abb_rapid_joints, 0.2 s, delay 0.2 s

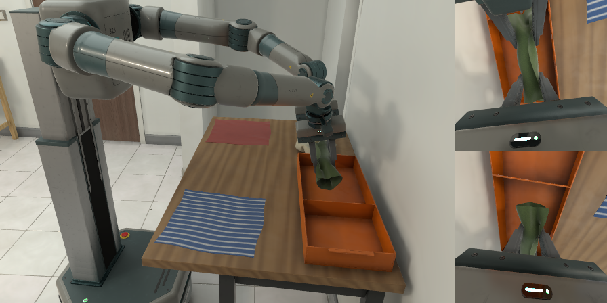R joints 85 27 -99 68 91 -60 -50, 794 -161 104, 21 21 -96, -98 1 -21, 39. L joints 86 2 -103 51 -87 60 -41, 794 -66 105, 20 -21 -96, -98 0 -21, 39. Torso joints 774. Base. Camera 639 -1117 625, -13 88 -45, 99 14 -1
T_ROB_R: MoveAbsJ [84.9,26.9,-99.3,67.7,91.1,-60.2,-50.0], vmax, fine, tool0;
T_ROB_R: g_MoveTo 38.7;
T_ROB_L: MoveAbsJ [85.5,1.5,-102.7,51.2,-86.9,59.9,-41.4], vmax, fine, tool0;
T_ROB_L: g_MoveTo 39.3;
Set_torso [773.7];
Set_base [0.0,0.0,0.0];

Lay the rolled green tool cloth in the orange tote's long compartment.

T_ROB_R: MoveAbsJ [81.7,24.4,-98.7,61.1,90.9,-58.4,-54.2], vmax, fine, tool0;
T_ROB_R: g_MoveTo 29.4;
T_ROB_L: MoveAbsJ [82.0,-1.8,-102.4,42.3,-86.8,58.0,-46.4], vmax, fine, tool0;
T_ROB_L: g_MoveTo 29.9;
Set_base [0.0,0.2,0.0];
